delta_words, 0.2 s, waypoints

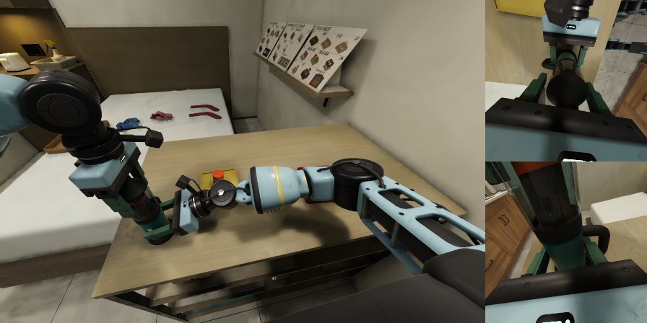R -240 410 211, -94 27 -22, -22 0 97, 61. L -237 295 214, 0 100 -1, 9 -1 -100, 72. Base. Camera 468, 0 67 74, 100 0 0

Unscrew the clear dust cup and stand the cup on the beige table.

R right 0 tipaway 0 close 13 L right 0 cw 21 B500500500
